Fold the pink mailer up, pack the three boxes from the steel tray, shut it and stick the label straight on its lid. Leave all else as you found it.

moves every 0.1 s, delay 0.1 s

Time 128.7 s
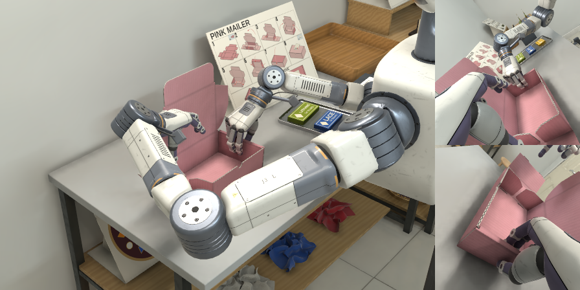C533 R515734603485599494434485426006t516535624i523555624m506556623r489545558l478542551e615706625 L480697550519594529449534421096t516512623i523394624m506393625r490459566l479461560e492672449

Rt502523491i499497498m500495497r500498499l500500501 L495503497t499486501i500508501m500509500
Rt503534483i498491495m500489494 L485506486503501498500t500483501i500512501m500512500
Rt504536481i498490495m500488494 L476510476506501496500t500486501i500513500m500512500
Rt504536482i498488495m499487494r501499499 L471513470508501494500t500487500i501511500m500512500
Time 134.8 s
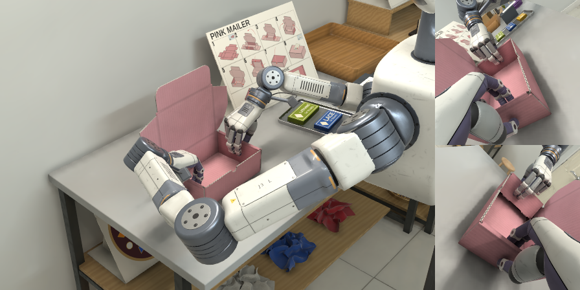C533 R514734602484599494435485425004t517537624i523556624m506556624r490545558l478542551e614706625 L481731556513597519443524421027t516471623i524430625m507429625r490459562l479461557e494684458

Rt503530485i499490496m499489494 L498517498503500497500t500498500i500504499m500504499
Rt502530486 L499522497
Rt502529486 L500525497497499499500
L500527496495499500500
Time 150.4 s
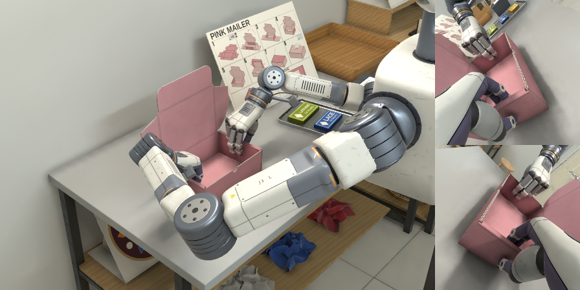C533 R515733602484599494435485426004t517537624i523557624m507557624r489545558l478542551e614706625 L481733555508598516441518421005t515465623i523446623m506445623r489454559l478458551e494683458

Rt501518493i499495498 L500528497499498495500t502484495r500501499
Rm499493497 L500528497494498497500t502484495m500501499
Rt501517493m499494497 L500528497492498499500t501485495i500501499
Rt501517494
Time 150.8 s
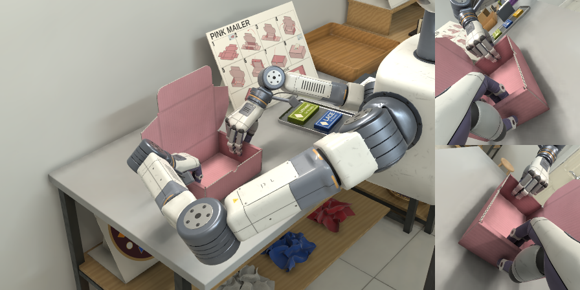C533 R515733602484599494435485426005t517537624i523557624m506557624r489545558l478542551e614706625 L481733555507598517442518421006t515466623i523446623m506444623r489454559l478458551e494683458

L500527497
Rt500516494i499495498 L500527497i499501500
Lt501486496
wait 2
R498508503499501499500 L499520498498500497500
R497503502500501499500t500512496i500497499m500496498 L498515499499500500500
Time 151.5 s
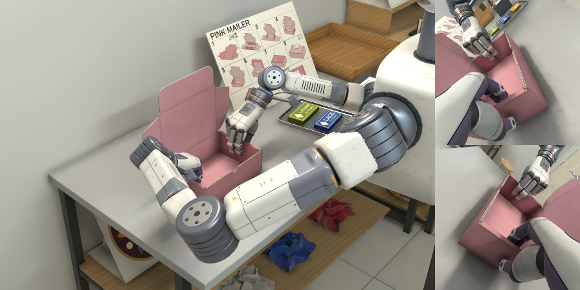C533 R515733602484599494435485426005t516537624i523557624m506557624r489545558l478542551e614706625 L481733555505599516442515420006t515466623i522445623m506444623r489454559l478458551e494683458

Rt500504499i500499500m500498500r500499500 L498514500t501487496
Rt500499500i500501500m500501500r500500501 L498513500500499498500
R498503502499500500500t500497500i500503500m500503500r500501500
Rt500495500i500505500m500505500
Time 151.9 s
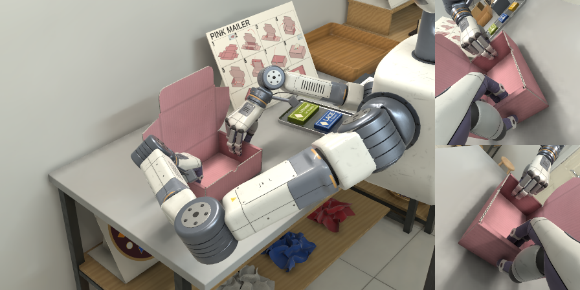C533 R515733602485599494434486426008t516536624i523558624m506559625r489545558l478542551e614706625 L481734555502599516441515421006t516465623i522445623m506444623r489454559l478458551e494683457

Rt499492500i500507501m500507500r500498503l500499501 L499513500
Rt499494500m500505500r501495506l500498505
Ri501502500l500499504
R497500501t500494500i501505500m500505500r500498505l500499502
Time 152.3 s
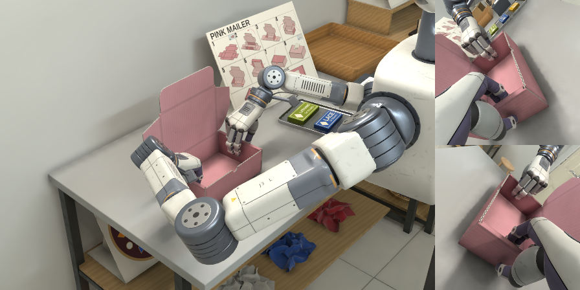C533 R515733602484599494434485426022t515528624i523565625m507566625r490542562l478540554e615706625 L481734555503599516441515421006t516465623i522445623m506444623r489454559l478458551e494683457

R497482501t500483500i500517500m500517500r500499506l500500502
R497461501t500477500i500523500m500523500r500499506
R499448503r500499502
R503451506499501500500m500508500r500500499l501500502 Lr500502499
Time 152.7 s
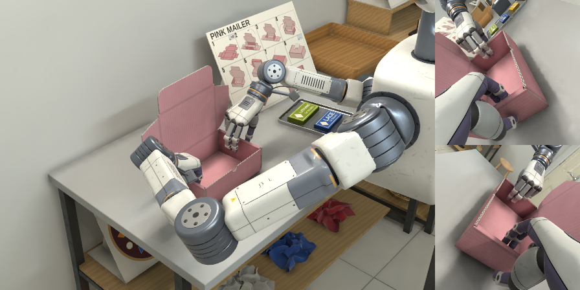C533 R515723602484599494434485426061t515509624i524585625m507585625r490540568l478540557e612702628 L481734555503599517441515421006t516465623i522445623m506444623r489454558l478458551e494683457

R510467514499508499500i500503500
R516484522499515498500
R522498528499519497500r500500499l500500501 Lr500501499
R524502532499520497500l500499501
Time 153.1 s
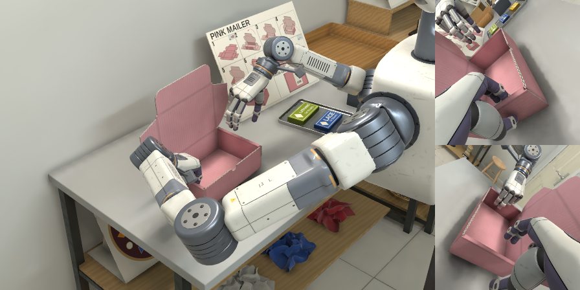C533 R520711608485599495425486435071t515504624i524590625m507589625r490540567l479540559e619699633 L480734555503599517441515421006t516465623i522445623m506444623r489455557l478458551e494683457

R525504533499521497500
R525504533499521497500
R525504533499520497500
R525503533499520497500 Lr500501499
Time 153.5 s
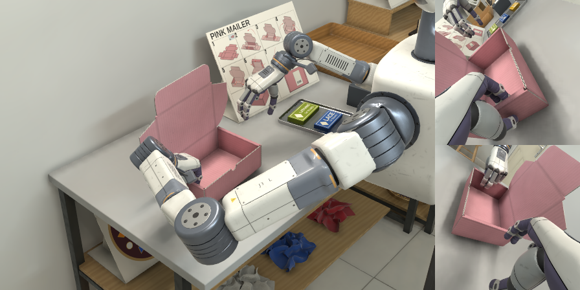C533 R530712621488599498410488459071t515504624i524590625m507589625r490540566l479539559e633698635 L480734555503599517441515421006t516465623i522445623m506444623r489455557l478458551e494683457

R525503532499520497500
R525503533499520497500
R525503533499520497500
R525503533499521497500
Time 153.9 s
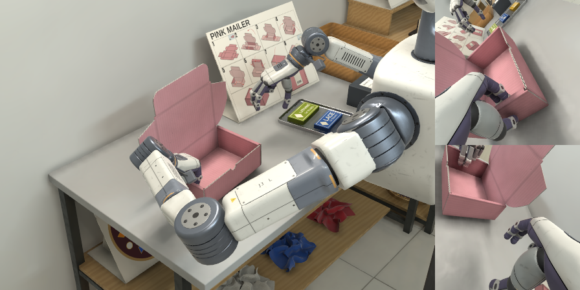C533 R541712633491600500402491485071t515504624i524590625m507589625r490540566l479539559e646695636 L480734555503599516441515420006t516466623i522445623m506444623r489456556l478458551e494683457

R525503532499521497500
R525503532499520497500
R525503533499520497500
R525502533499520497500
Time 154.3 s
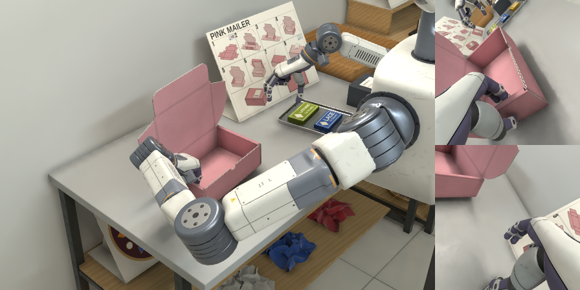C533 R551713646494600500401494513071t515504624i524590625m507589625r490540566l479539559e656692636 L480734555503599516441515420006t516466623i522445623m506444623r489456556l478458551e494683457

R525502533499521497500
R525503533499521497500
R525504532499520497500
R523508530500519497500 Lm500501500
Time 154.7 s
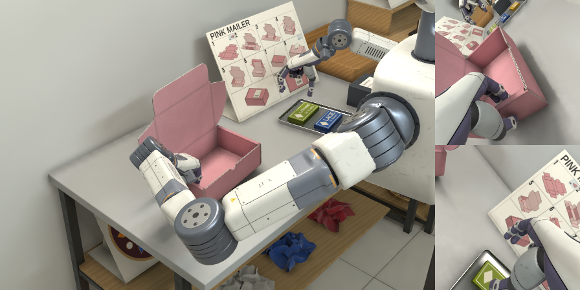C533 R562713659497600500409498541071t515504624i524590625m507589625r490540566l479539559e664687636 L480734555503599516441515420006t516466623i522445623m506444623r489456556l478458551e494683457

R516522522500513497500
R508535513500507498500
R502530505
R499515502
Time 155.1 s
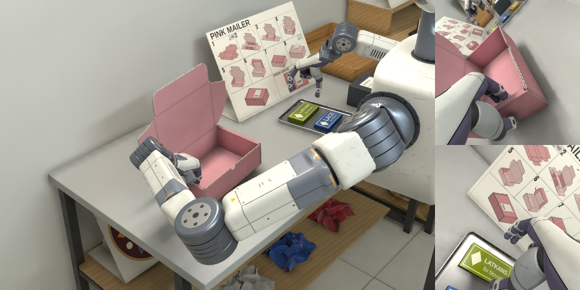C533 R568722666500600499416500555071t515504624i524590625m507589625r490540566l479539559e667689633 L480734555503599516441515420006t516466623i522445623m506444623r489456556l478458551e494683457

hold
hold
hold
hold
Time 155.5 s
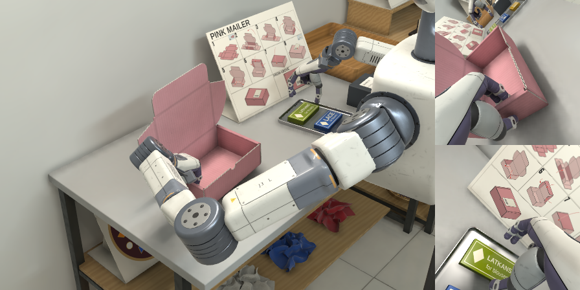C533 R568724666500600500416500555071t515504624i524590625m507589625r490540566l479539559e667689633 L480734555503599516441515420006t516466623i522445623m506444623r489456556l478458551e494683457

R499501501
hold
R500500500
hold
R499501501
hold
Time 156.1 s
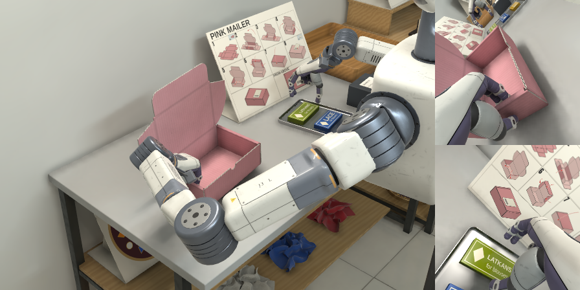C533 R569724666500600500416500555071t515504624i524590625m507589625r490540566l479539559e668689633 L480734555503599516441515420006t516465623i522445623m506444623r489456556l478458551e494683457

hold
R498519502500501500500 Lt501483494i500503499m500503499
R498535503 Lt501482493m500504498
R499543503
R499535503 Lt501482493
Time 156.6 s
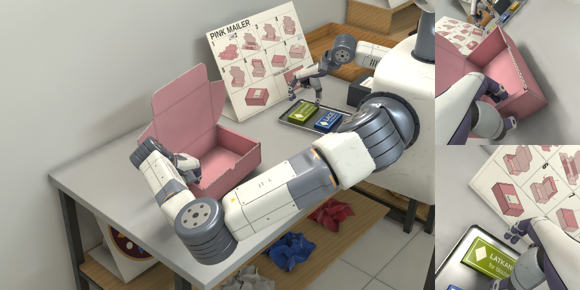C533 R568732666500600500417500555071t515504624i524590625m507589625r490540566l479539559e667693631 L480734555503599516441515420005t516465623i523445623m506444623r489456556l478458551e494683457

R499521502
hold
hold
Rt500507500i500493500m500494500
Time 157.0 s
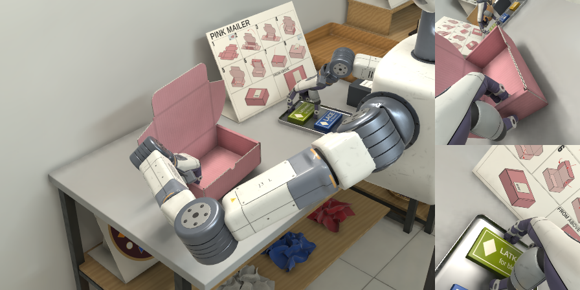C533 R568739667500600500417500555071t515504624i524590625m507589625r490540566l479539559e667695629 L480734555503599517441515420005t516465623i523445623m506445623r489456556l478458551e494683457

Rt500503500i500498500m500499500
Rt500511500i500495500m500496500r500501498l500500499
Rt500505500i500494500m500495500r500501500l501500500
Rt500505500
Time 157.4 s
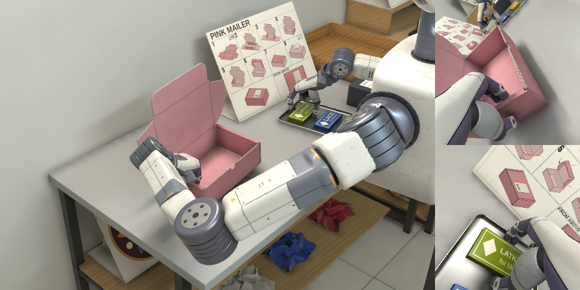C533 R568739667500600500417500555058t515512624i524585625m507585625r490540565l479539559e667695629 L480734555503599517441515420005t516465623i523445623m506445623r489456556l478458551e494683457

Rt500503500i500495500m500495500r500500501l500500501
Rt500499500i500501500m500495500
Rt500508500i500496500m500497500r500500499l500500499
Rt501518498i499492500m500494499r500500497l501500497
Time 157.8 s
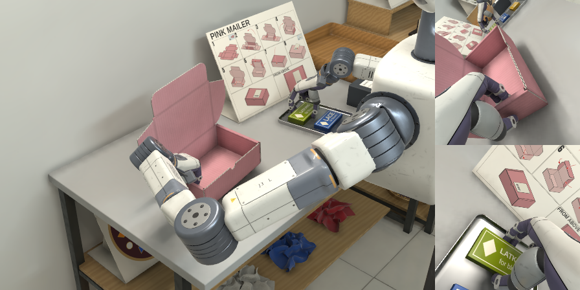C533 R568739667500600500417500555053t515512624i524581625m507580625r490540566l479539560e667695629 L480734555503599517441515420005t516465623i523445623m506445623r489456556l478458551e494683457

Rt501525496i499489499m499491498
R498500501t501523496r500500497l501500497
R498490501t501524495i499486498m500487497r500500497
R498480501r500500497l500500497
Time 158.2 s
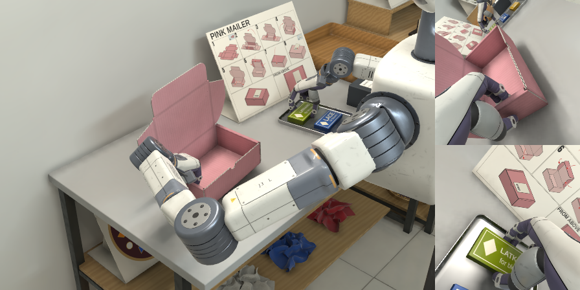C533 R568737667500600500417500555050t515515624i524580626m506580625r490540562l479539556e667694630 L480734555503599517441515420005t516465623i523445623m506445623r489456556l478458551e494683457

R499482501r500500497
Rt502522495i499487498m499488497r500500497l500501498
R499499501t502521496i499488498m499489497r500501497l500501498
Rt502520497i499489499m499490498
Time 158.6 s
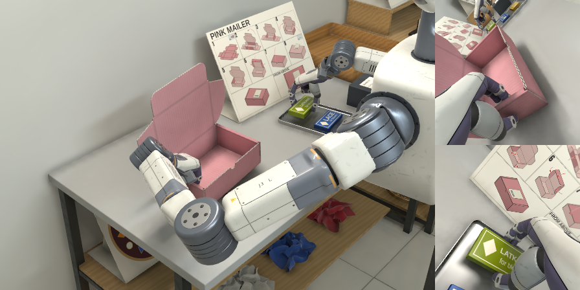C533 R568732667500600500417500555050t515515624i524579625m506580625r491540558l479540553e668693631 L480734555503599517441515420005t516465623i523445623m506445623r489456556l478458551e494683457

Rt502520497i499490499l500501499
Rt502519497m500491498r499501499l500501499
R498498501t501518497i499491499m500492498
R498479501l500501499e498496504
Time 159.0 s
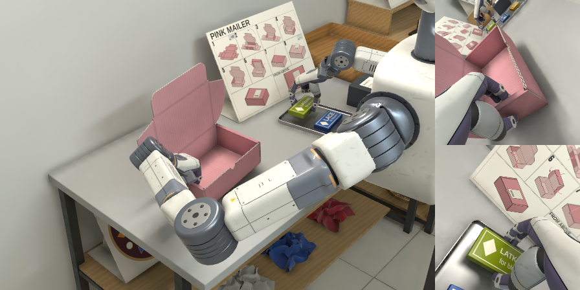C533 R568732667500600500417500555050t515514624i524580625m506580625r490542557l478541551e668692631 L480734555503599517441515420005t516465623i523445623m506445623r489456556l478458551e494683457

R498460500r500501499e497489510
R495452496
R489459490t501519497i499490499m500491498r500501499
R480471481
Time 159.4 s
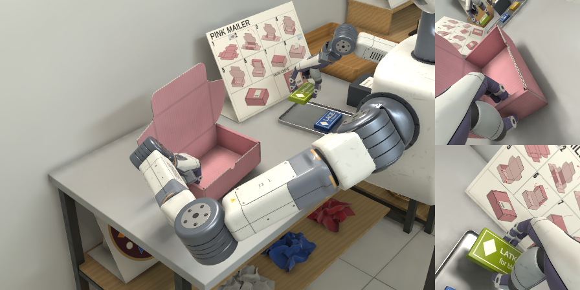C533 R567716665500600500417500555050t515514624i523580625m506580625r490542556l478542551e665688635 L480734555503599517441515420005t516465623i523445623m506445623r489456556l478458551e494683457

R472484472499501500500
R466494464
R463499460499502499500
R461502458
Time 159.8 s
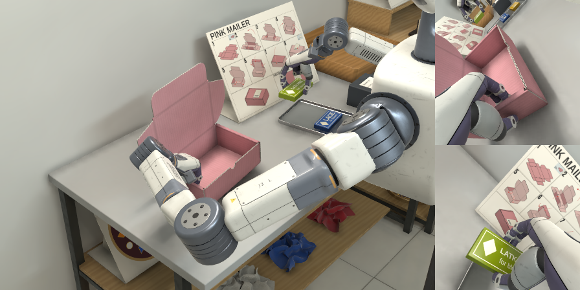C533 R556711652500600500418500557050t515515624i523580625m506580625r490543556l478542551e652694636 L480734555503599516441515420005t516465623i523445623m506445623r489456556l478458551e494683457

R460502457500501500500
R460502458500501500500
R461502458500501500500
R460502458500501500500
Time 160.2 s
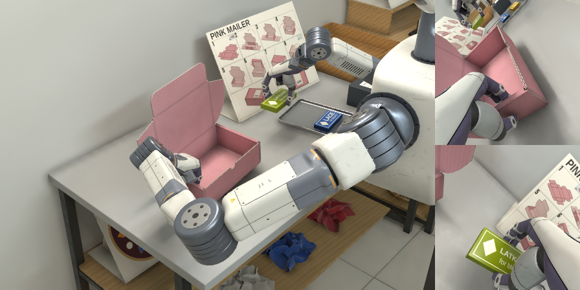C533 R541712635500600500419500558050t515515624i523580625m506580625r490543556l478542551e633701633 L480734555503599516441515420005t516465623i523445623m506445623r489456556l478458551e494683457

R461502458500501500500
R460502458500501500500
R461503458500501500500
R461503458500501500500
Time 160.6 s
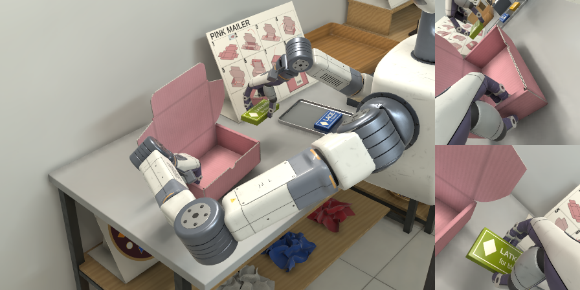C533 R526712618500600500420500559050t515515624i523580625m506580625r490543556l478542551e614705626 L480734555503599517441515420005t516465623i523445623m506444623r489456556l478458551e494683457

R461503457500502500500
R461502458
R461502458e457495476
R461503458500501500500e459485485
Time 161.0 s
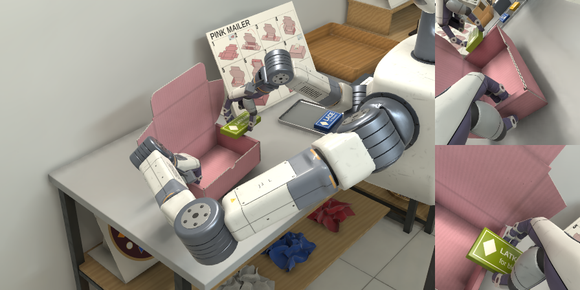C533 R511713601500600500421500561050t515515624i523580625m506580625r490543556l478542551e596706616 L480734555503599517441515420005t516465623i523445623m506444623r489456556l478458551e494683457

R462505459e461478492
R467511465499501500500e469483490
R474518474499501500500
R485531485
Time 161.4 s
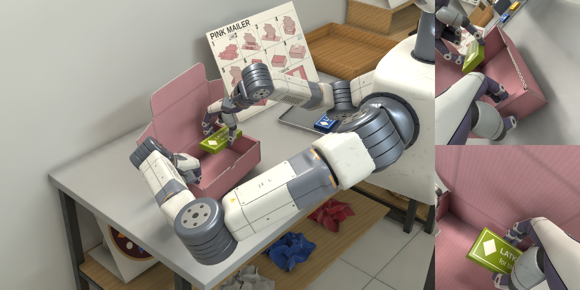C533 R499716586500600500422500562050t515515624i523580625m506580625r490543556l478542551e584699612 L480734555503599517441515420005t516465623i523445623m506444623r489456556l478458551e494683457

R493541494
R498547500
R499545502
R499535501
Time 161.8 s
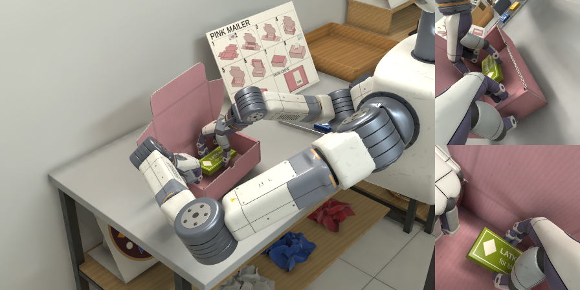C533 R497733584500600500422500562050t515515624i523580625m506580625r490543556l478542551e587705608 L480734555503599517441515420005t517465623i523445623m506444623r489456556l478458551e494683457

R499524501t500515498i500492499m500493499
R499513501t500505500i500497500m500498500
Rt500499500i500501500m500501500
R498504500t500497500i500503500m500503500
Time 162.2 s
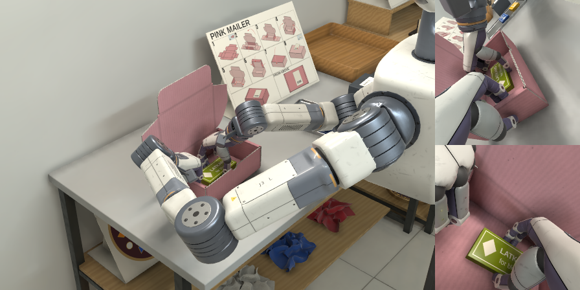C533 R497738585500600500422500562053t515513624i524580626m506581625r490543556l478542551e589707607 L481734556502599516441514421005t516465623i523445623m506445623r489455557l478458551e494683457

Rt500496500i500505500m500505500e499498503
Rt500491500i500509500m500510501r500500503l500499504
Rt500491500i500506500m500511501r500499504l500499503
Ri500502500m500510501r500498507l501498506
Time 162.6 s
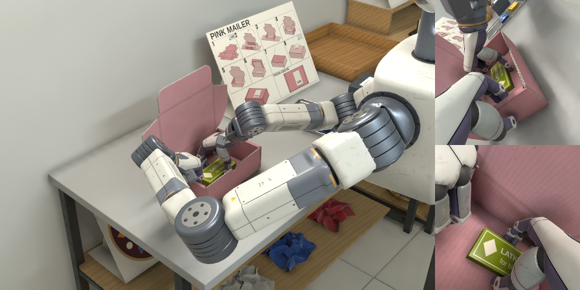C533 R497738584500600500422500562068t515505625i524589626m506587625r490542559l478541553e589707608 L481734556502599516440514421005t516465623i523445623m506445623r489455558l478458551e494683457

Rt500499500m500508500r500499504l500499503
Rt500502500r500501503l500500503
Rm500504500r500500502l500500502
Rm500502500r500500502
hold
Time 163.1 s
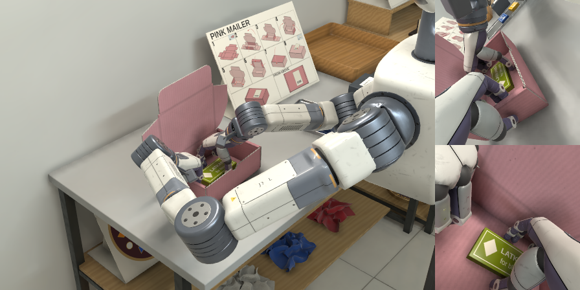C533 R497738584499600500422500562071t515505624i524588626m506593625r490541564l478539558e589707608 L481734556502599516440514421005t516465623i523445623m506445623r489455558l478458551e494683457

Rm500501501r500499501l501500501
R499490501t500502500i500498500m500496501r500499502
R499468501m500495501r500499501
R498449501i500499500m500495500
R498442500t500504500i500499500m500499500 L501512500
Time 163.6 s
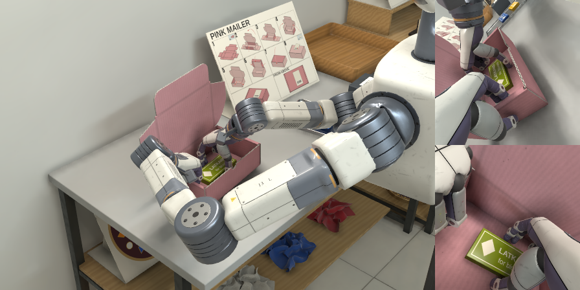C533 R497731585500600500422500562066t515506624i524587626m506589626r490540566l479539559e586704609 L480734555502599516441515421005t516465623i523445623m506444623r489456556l478458551e494683457

R504450505t500510500i500496500m500497499r500500498l500500498e486477514
R514462513t500499500i500500499m500499500r500500501l500499500e498475528
R526477523500499499500t500496500i500501500r500500501e515476541
R537492530t500495500r500500501l500500501e532487541
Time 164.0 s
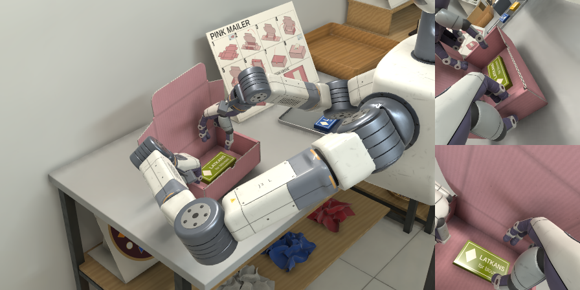C533 R501712587499600500422500562061t515510625i524585625m506586625r490540566l479539559e585695618 L480734555503599517441515421005t516465623i523445623m506445623r489456556l478458551e494683457

R543501535500499499500i500501500e545497537
R545504537500498499500
R545503538
R546503537
